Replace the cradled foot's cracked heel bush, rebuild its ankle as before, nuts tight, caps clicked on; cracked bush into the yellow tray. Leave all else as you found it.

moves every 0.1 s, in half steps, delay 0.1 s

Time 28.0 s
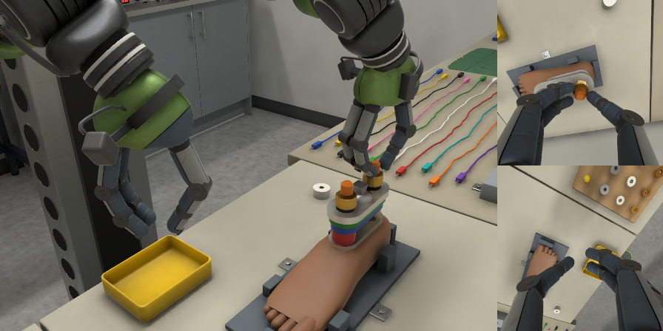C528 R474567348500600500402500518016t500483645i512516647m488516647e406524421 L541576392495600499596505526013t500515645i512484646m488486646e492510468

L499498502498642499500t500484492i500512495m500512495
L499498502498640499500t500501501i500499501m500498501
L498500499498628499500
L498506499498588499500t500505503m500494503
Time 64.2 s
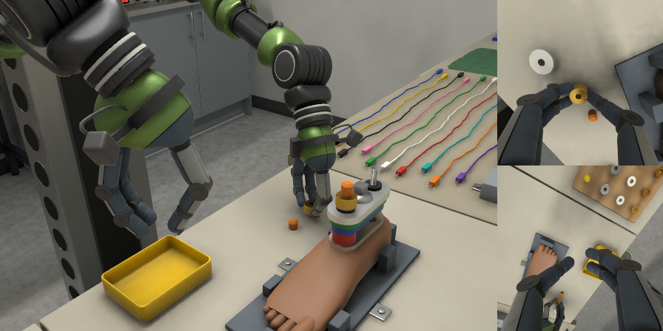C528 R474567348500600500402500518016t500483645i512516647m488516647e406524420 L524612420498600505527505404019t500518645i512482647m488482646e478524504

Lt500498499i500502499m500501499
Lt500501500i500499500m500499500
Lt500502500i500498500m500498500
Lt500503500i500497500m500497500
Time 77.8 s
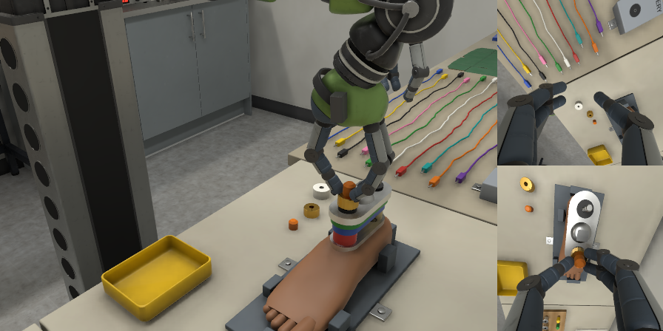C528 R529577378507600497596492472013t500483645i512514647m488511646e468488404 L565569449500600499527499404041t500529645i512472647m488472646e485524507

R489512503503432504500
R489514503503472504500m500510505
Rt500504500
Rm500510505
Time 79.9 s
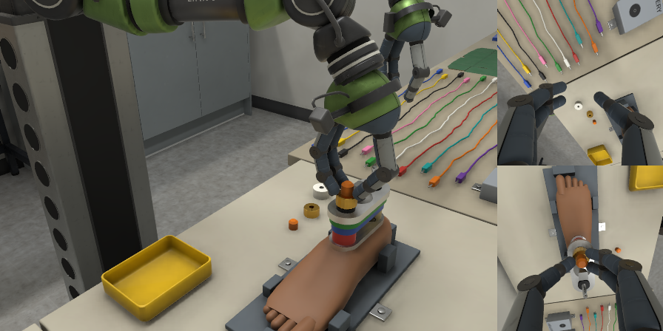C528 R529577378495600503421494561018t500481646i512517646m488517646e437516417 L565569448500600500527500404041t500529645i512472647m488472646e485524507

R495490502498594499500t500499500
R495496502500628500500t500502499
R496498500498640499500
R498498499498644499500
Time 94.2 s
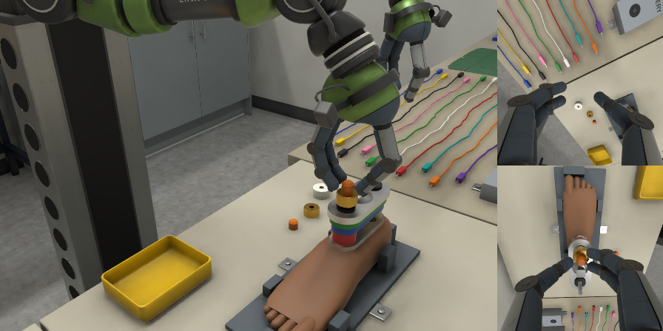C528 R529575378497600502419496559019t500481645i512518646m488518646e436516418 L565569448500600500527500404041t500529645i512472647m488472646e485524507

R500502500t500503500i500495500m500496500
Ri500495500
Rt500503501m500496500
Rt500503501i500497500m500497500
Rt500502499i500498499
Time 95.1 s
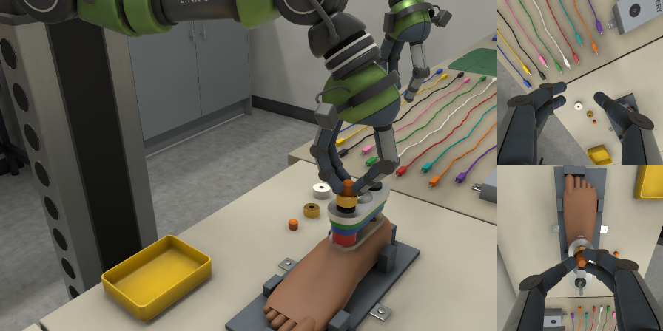C528 R530576378497600502419496559006t500488644i512511646m488512646e436516418 L565569448500600500527500404041t500529645i512472647m488472646e485524507

Ri500496499
hold
Rt500504499i500495499
R497498501i500495498
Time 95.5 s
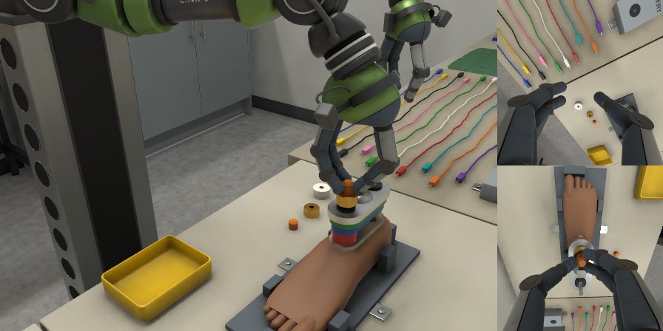C528 R530576378497600502419496559006t500488644i512511646m488512646e436516418 L565569448500600500527500404041t500529645i512472647m488472646e485524507

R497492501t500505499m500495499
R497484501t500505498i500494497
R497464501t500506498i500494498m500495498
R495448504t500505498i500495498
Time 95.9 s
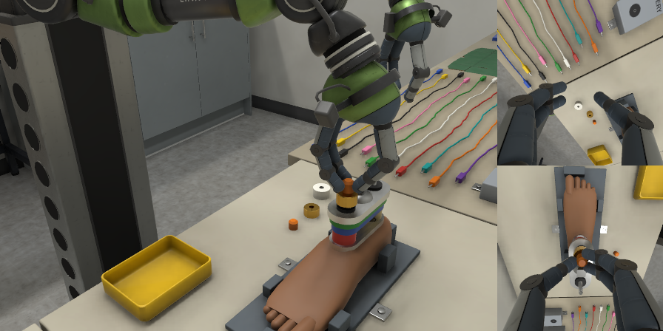C528 R530574378497600502419496558006t500488644i512511646m488511646e436516418 L565569448500600500527500404041t500529645i512472647m488472646e485524507

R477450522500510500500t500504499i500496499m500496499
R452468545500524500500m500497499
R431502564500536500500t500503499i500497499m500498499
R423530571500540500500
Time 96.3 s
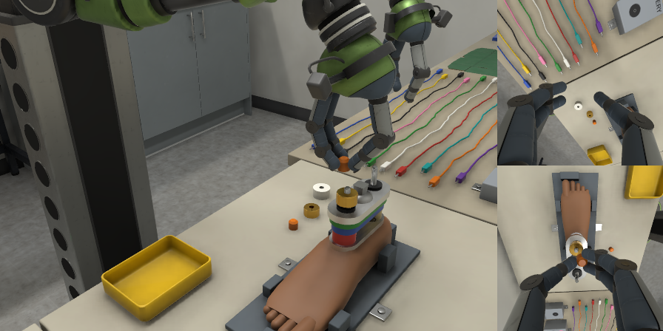C528 R525568382497600502424497564006t500488645i512511646m488511646e430519421 L565570448500600500527500404041t500529645i512472647m488472646e485524507

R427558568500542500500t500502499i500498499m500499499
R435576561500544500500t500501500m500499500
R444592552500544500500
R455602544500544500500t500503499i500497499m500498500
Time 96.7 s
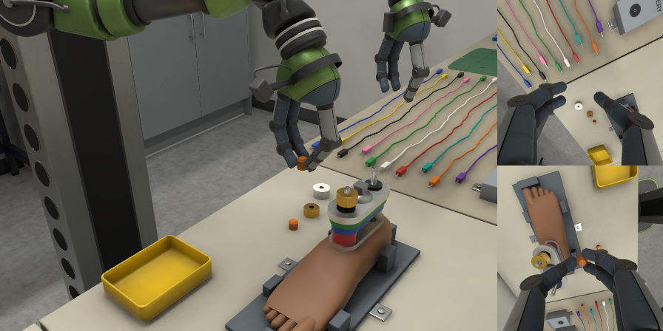C528 R514577394498600503442497581007t500487645i512511646m488511646e420522427 L565569449500600500527500404041t500529645i512472647m488472646e485524507

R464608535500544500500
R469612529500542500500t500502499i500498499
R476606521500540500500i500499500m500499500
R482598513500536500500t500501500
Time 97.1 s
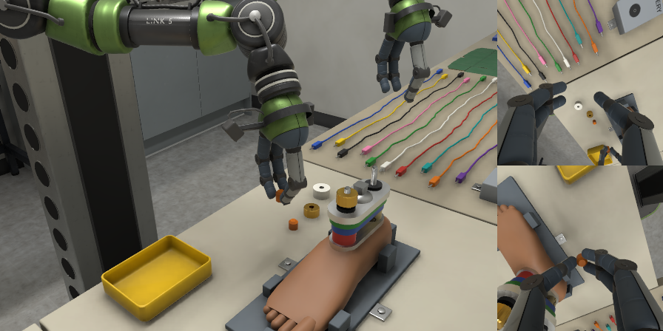C528 R508596399499600503464497593007t500487645i512511646m488511647e419523428 L565569448500600500527500404041t500529645i512472647m488472646e485524507

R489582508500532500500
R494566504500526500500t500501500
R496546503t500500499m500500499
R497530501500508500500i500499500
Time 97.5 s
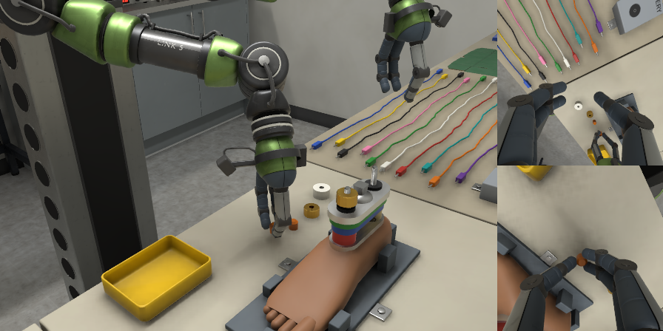C528 R506610401499600503482497598007t500487645i512511646m488512647e424521428 L565569448500600500527500404041t500529645i512472647m488472646e485524507

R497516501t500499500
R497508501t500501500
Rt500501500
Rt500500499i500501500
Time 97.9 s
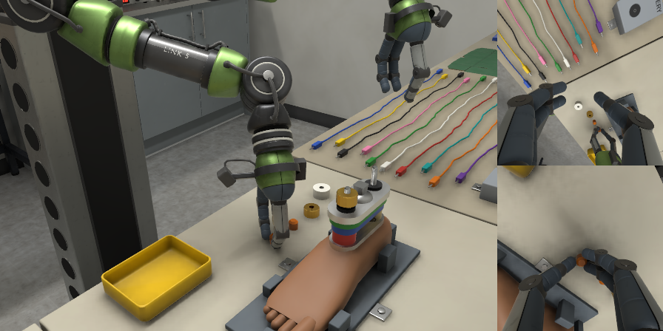C528 R506613401499600503484497599008t500486645i512511647m488512646e426521428 L565569448500600500527500404041t500529645i512472647m488472646e485524507

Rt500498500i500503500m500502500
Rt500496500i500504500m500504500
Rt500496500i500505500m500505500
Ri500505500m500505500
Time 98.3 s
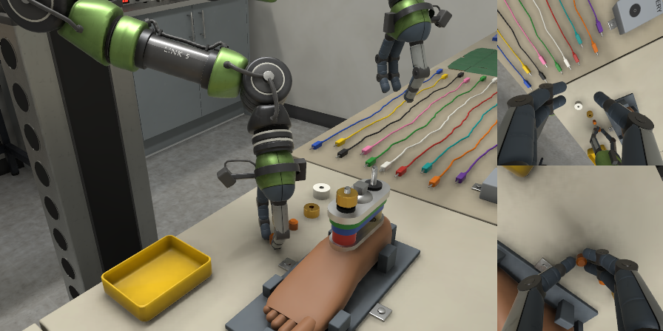C528 R506613401499600503484497599013t500484645i512514646m488514646e426521428 L565569448500600500527500404041t500529645i512472647m488472646e485524507

Rt500498501m500503501
hold
hold
R497492501i500501500
R497482501t500499500
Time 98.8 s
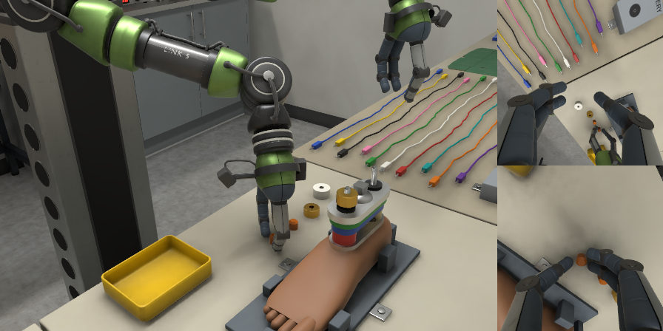C528 R506613401499600503484497599020t500481645i512518647m488518647e426521428 L565569448500600500527500404041t500529645i512472647m488472646e485524507

R497464501
R498446499t500501500m500499500
R498426499500498500500t500505499i500497499m500496499
R502408496500496500500t500502500i500498500m500499500
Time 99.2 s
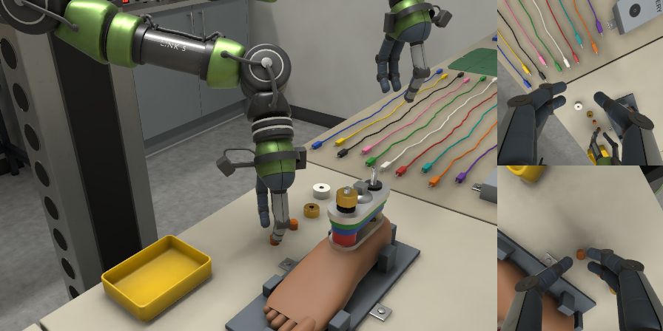C528 R506605401499600503483497599018t500482645i512518646m488517647e422522428 L565569448500600500527500404041t500529645i512472647m488472646e485524507

R507392490500492500500t500505498i500496499m500495498
R514384485500492500500t500499500i500500501m500501500
R524382474500492500500m500501500
R534386464502492501500
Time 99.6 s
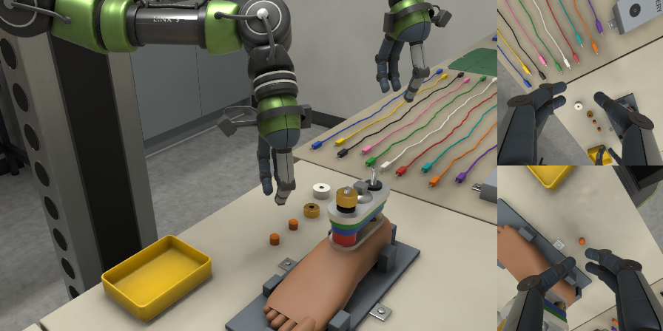C528 R509586399499600503479497598015t500484645i512517647m488516646e420522428 L565569448500600500527500404041t500529645i512472647m488472646e485524507

R548396450502490501500
R558408440502490501500
R563430433500492500500
R566454433500492500500
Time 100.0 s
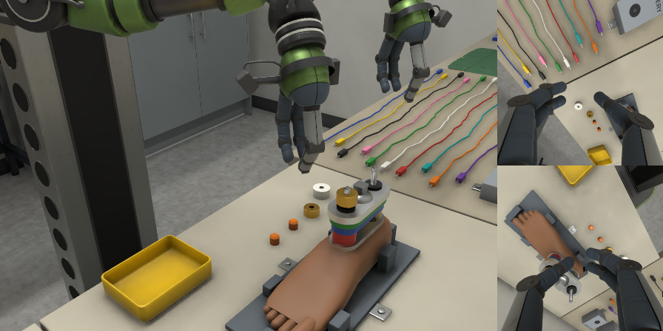C528 R518570389498600504474496596017t500483645i512517647m488516646e430519424 L565569448500600500527500404041t500529645i512472647m488472646e485524507

R559480438
R550498447500494500500
R535508462
R523512473
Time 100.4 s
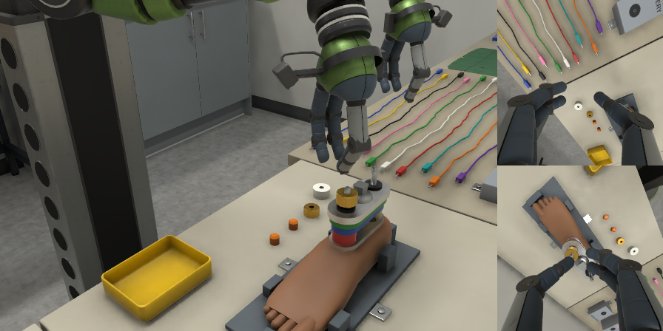C528 R527569380498600504471495596017t500483645i512517647m488516646e440514419 L565570448500600500527500404041t500529645i512472647m488472646e485524507

R512510486499498497500
hold
hold
hold
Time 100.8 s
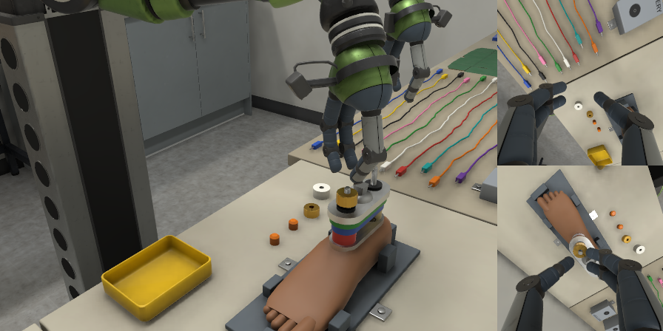C528 R529570378499600504470496595017t500483645i512517647m488516646e442513418 L565569448500600500527500404041t500529645i512472647m488472646e485524507

hold
R497498501
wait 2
R497512501
R498526499
R498532499
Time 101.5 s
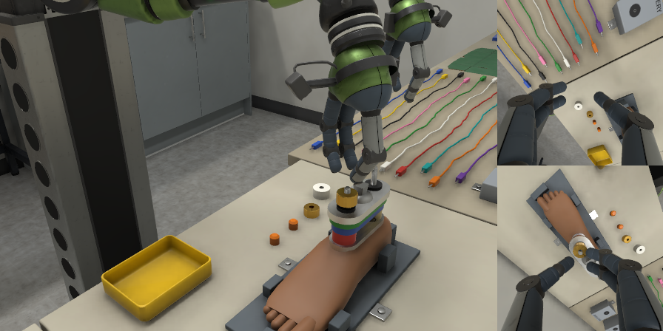C528 R529571378499600504470496595017t500483645i512517647m488516646e442513418 L565569448500600500527500404041t500529645i512472647m488472646e485524507

R500526500500508500500
R497516501500544500500
R497506501500586500500
R496500500500616500500
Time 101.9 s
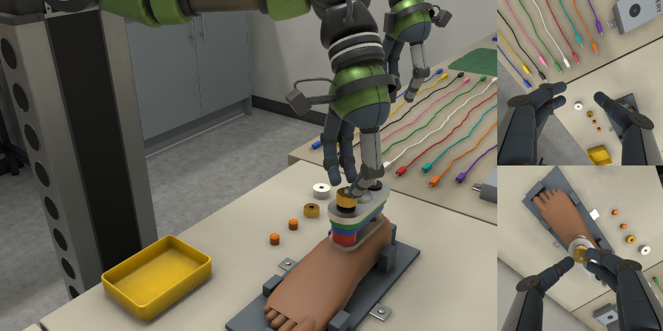C528 R529576378499600504482495598017t500483645i512517647m488516646e445511418 L565569448500600500527500404041t500529645i512472647m488472646e485524507

R496496500498630499500
R495496502498634499500
R495496502497634501500
R495498502499634502500
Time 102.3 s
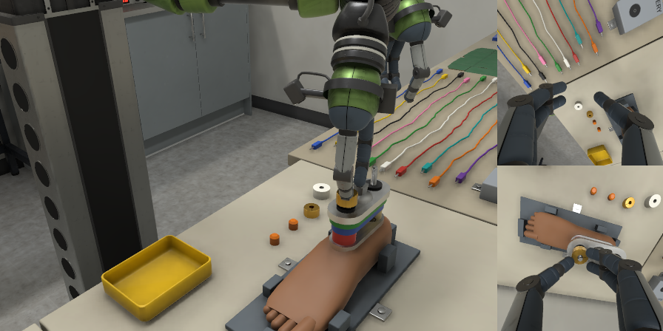C528 R529576378503600504554495584017t500483645i512517647m488516646e456503415 L565570448500600500527500404041t500529645i512472647m488472646e485524507

R496496500500634500500
R496496500500634500500
R496496500500634500500t500502500i500497499m500498500
R495496502502634501500t500504499i500494498m500497499
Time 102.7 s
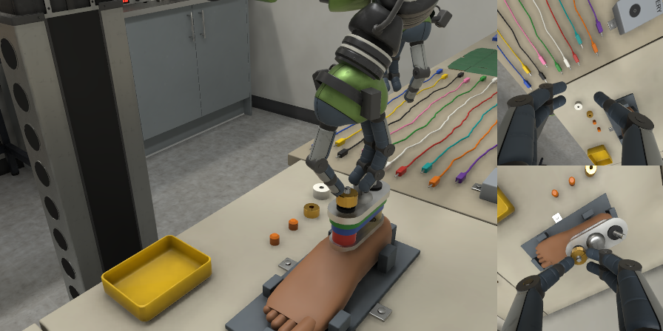C528 R529576378505600500597495522017t500483645i512517647m488516646e466492408 L565570448500600500527500404041t500529645i512472647m488472646e485524507

R494496504502634501500t500501501i500498500m500498501
R495496502500634500500t500506498i500495499m500495499
R495496502500634500500t500499501i500501501m500501501
R496498503500634500500m500501500
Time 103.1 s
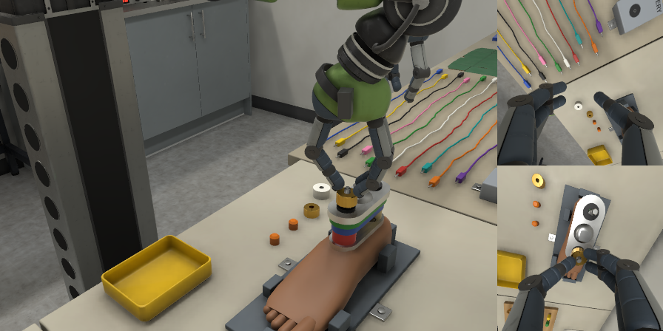C528 R529576379504600497585495447009t500487644i512512646m488513646e466489402 L565570448500600500527500404041t500529645i512472647m488472646e485524507

R496498503501628498500
R495504504501592498500
R494512504499550497500
R495514502
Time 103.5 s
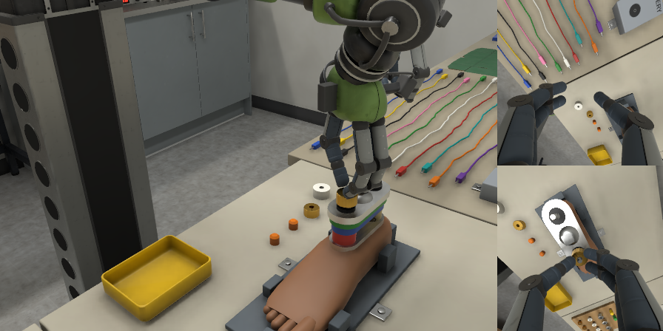C528 R529576379501600495534495406012t500485646i512514647m488515646e459497402 L565569448500600500527500404041t500529645i512472647m488472646e485524507

R496514500498496499500
R496514500500458500500m500500501
R494514499500416500500
R494512499500386500500
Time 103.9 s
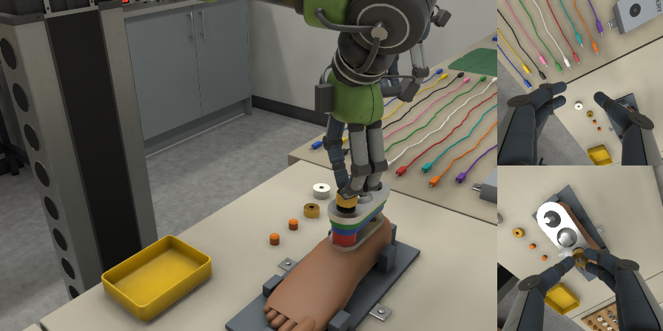C528 R529577379503600494541493409013t500484645i512514647m488514645e462494402 L565569449500600499527499404041t500529645i512472647m488472646e485524507

R493512501499372502500t500501500m500501502
R494512499501368503500m500502503
R492514498501366503500t500502500
R492514498501366503500m500504503
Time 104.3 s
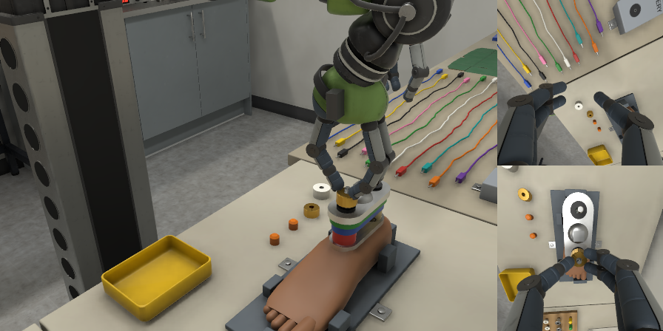C528 R530576378506600497590493458013t500483645i512514647m488512646e469486403 L565569449500600499527499404041t500529645i512472647m488472646e485524507

R489514499499366502500t500503500
R490514497499368502500m500505503
R493514496499368502500t500504500m500506503
R496516495499368502500
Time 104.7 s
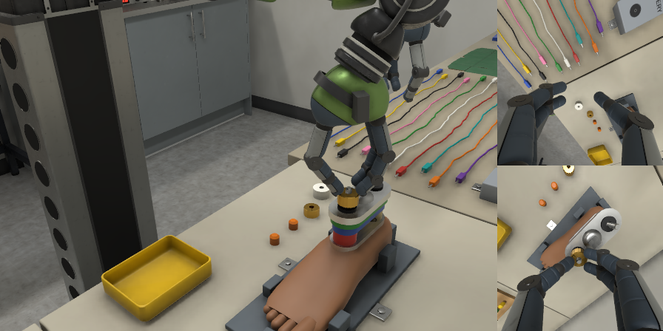C528 R529576379507600502595493531013t500483646i512514647m488512646e463495410 L565569449500600499527499404041t500529645i512472647m488472646e485524507

R497516496497366501500m500506503
R497516496497366501500m500506503
R499516497497366501500m500507503
R500516500499368502500
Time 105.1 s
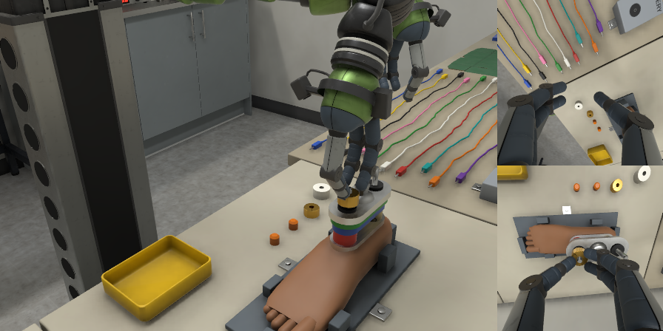C528 R529576378504600506547493588010t500486645i512514647m488513646e453506415 L565569449500600499527499404041t500529645i512472647m488472646e485524507

R500516500497368501500
R499516502497368501500t500499501m500507503
R499514502497366501500m500501500
R498514504497366501500t500496502m500497498
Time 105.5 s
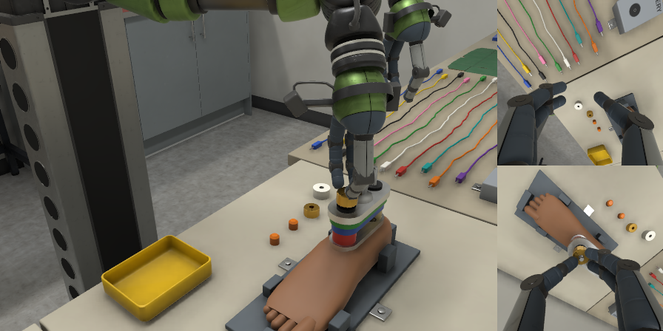C528 R530576378499600507474493596012t500489644i512516647m488519649e443512417 L565569448500600500527500404041t500529645i512472647m488472646e485524507

R498514504498374499500t500495502i500498499m500496498
R497514501498410499500t500494502
Rt500493502i500497499m500498499
Rt500492503
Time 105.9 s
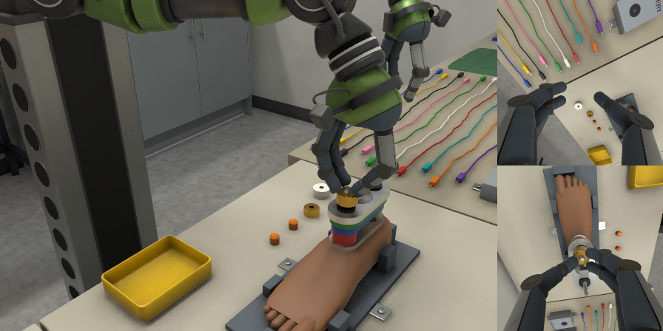C528 R530577378496600504422494562010t500489644i512516647m488516647e438515417 L565569448500600500527499404041t500529645i512472647m488472646e485524507

Rt500491503i500496499
Rt500491503
Rt500490503
R496512500t500487503i500499499m500503500
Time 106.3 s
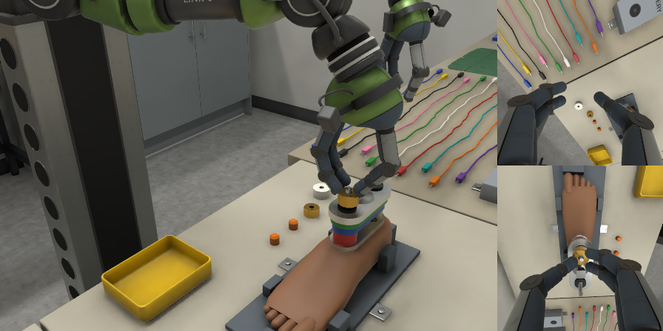C528 R530576378496600503419495559010t500488644i512515646m488515646e437515417 L565569449500600500527499404041t500529645i512472647m488472646e485524507

R496506500499498502500t500478503i500508500m500510500
R496498500t500476503i500511500
R497494501t500484501i500511500
R497488501498498499500t500501499i500506500
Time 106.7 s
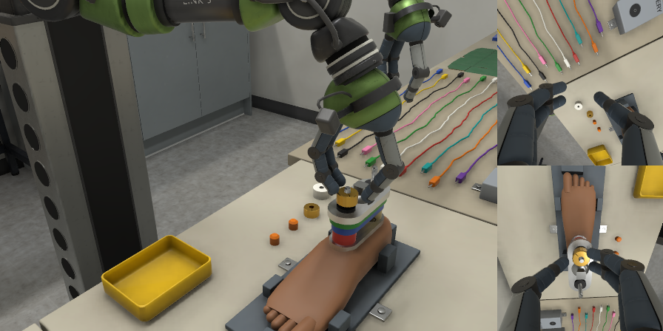C528 R530577378495600503419494559038t500467647i512522646m488523646e437515417 L566570448500600500527500404041t500529645i512472647m488472646e485524507

R495500502t500508498i500501500
R495510502t500508499i500499501
R496516500
R498514499t500502500
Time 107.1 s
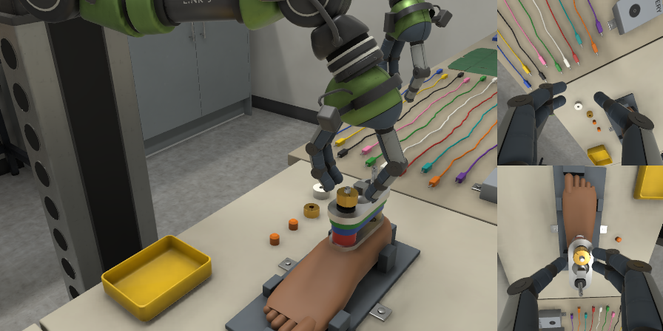C528 R530577378496600503419495558035t500473646i512525646m488525646e437516417 L565569449500600500527500404041t500529645i512472647m488472646e485524507

R498510499
R498506499
R497504501
hold
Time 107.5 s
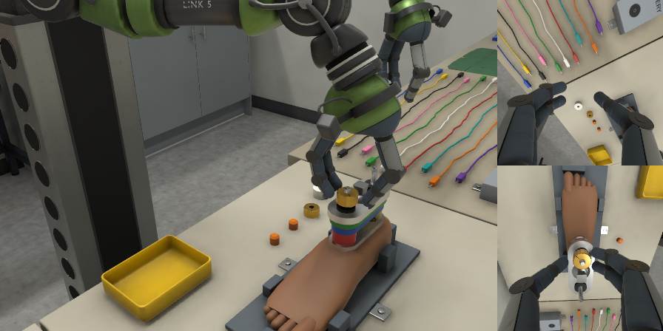C528 R530579378496600503419495558034t500474646i512525647m488525646e437516417 L565569448500600500527500404041t500529645i512472647m488472646e485524507

hold
Rt500503500i500497500m500498500
Rt500505500i500494500m500495500
Rt500505500
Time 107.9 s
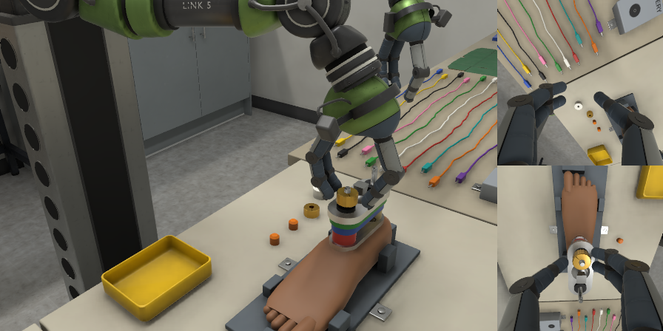C528 R530579378496600503419495558031t500475646i512523647m488524646e437516417 L565569448500600500527500404041t500529645i512472647m488472646e485524507

Rt500505500i500494500m500495500
Rt500505500i500495500m500495500
Rt500505500i500499499m500495500
Rt500502499i500497498m500499499
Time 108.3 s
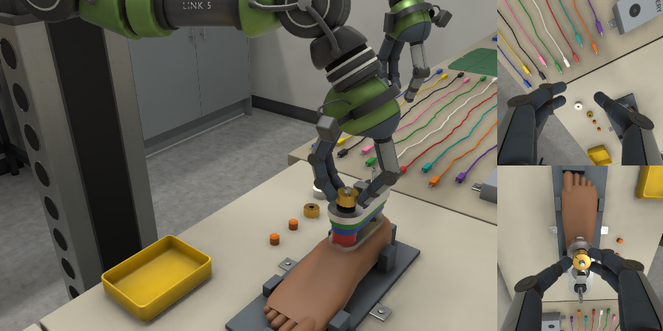C528 R530579378496600503419495558021t500481646i512519647m488519647e437516417 L565569448500600500527500404041t500529645i512472647m488472646e485524507

Rt500505498i500494498m500497499
Rm500497498
Rt500506498m500496499
Rt500505498i500494498
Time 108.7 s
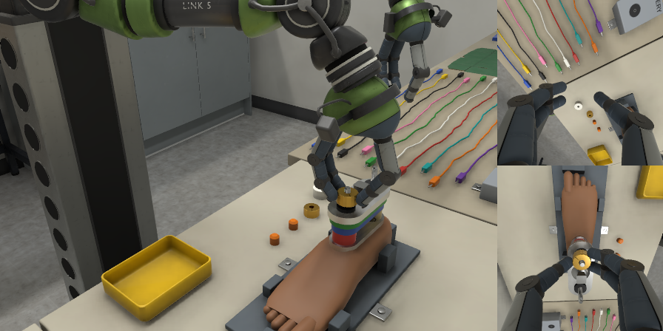C528 R530580378496600503419495558020t500482645i512519647m488518646e437516417 L565569448500600500527500404041t500529645i512472647m488472646e485524507

Rm500496499
hold
hold
R498492499
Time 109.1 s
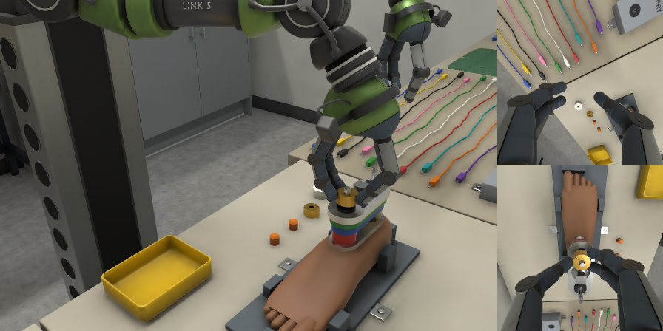C528 R530580378496600503419495558020t500482645i512519647m488518646e437516417 L565569448500600500527500404041t500529645i512472647m488472646e485524507

R497482501
R497464501
R492452503
R465456516
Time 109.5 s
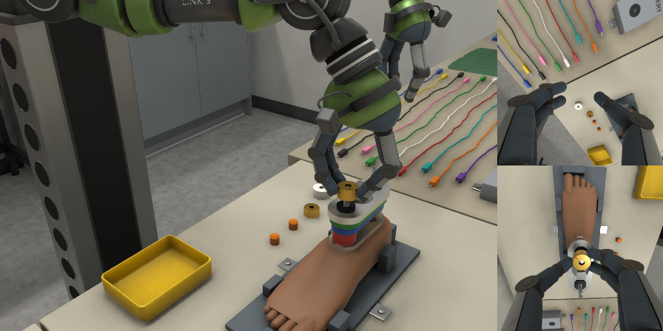C528 R530575378496600502419495558020t500482645i512519647m488518646e436516418 L565569448500600500527500404041t500529645i512472647m488472646e485524507

R430472532
R400502546t500506498i500494498m500495498
R387532550t500507498i500493498
R392566548t500508497i500492498m500494498
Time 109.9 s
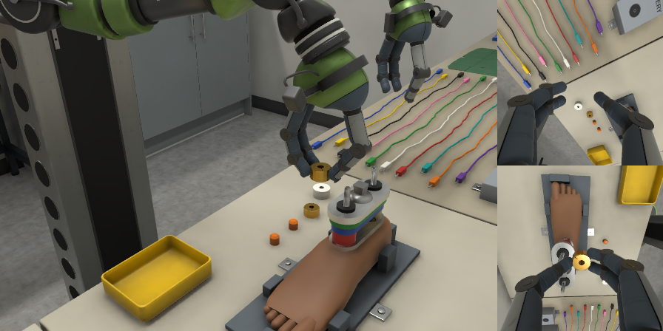C528 R516574384496600502419495558019t500482645i512518646m488518646e423521423 L565569448500600500527500404041t500529645i512472647m488472646e485524507

R405590541
R423610532
R440620525
R457620518
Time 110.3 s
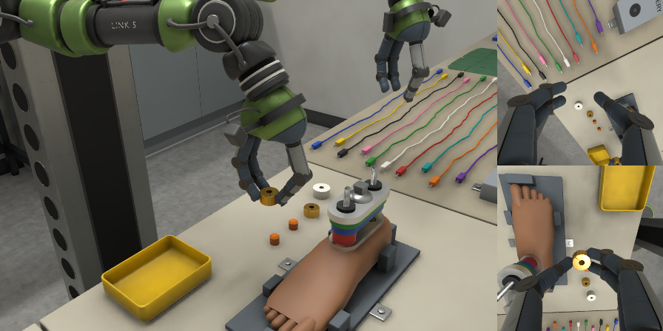C528 R502591390496600503419495558019t500482645i512518647m488518646e409524428 L565569448500600500527500404041t500529645i512472647m488472646e485524507

R470612514
R482594509
R488576505
R495550502
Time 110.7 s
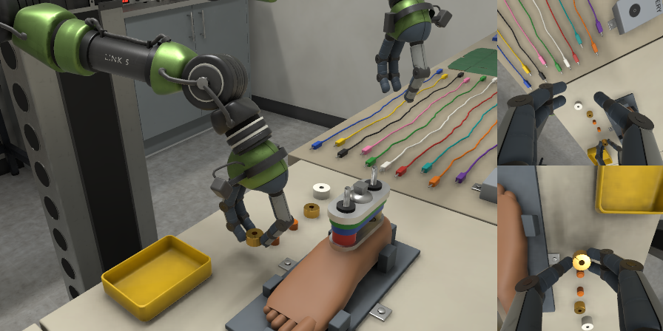C528 R498608392495600503419495558019t500482645i512518647m488518646e409524428 L565569448500600500527500404041t500529645i512472647m488472646e485524507

R497530501
R498516499
R497508501t500504499i500495499m500496499
R497504501t500502500i500498500m500499500
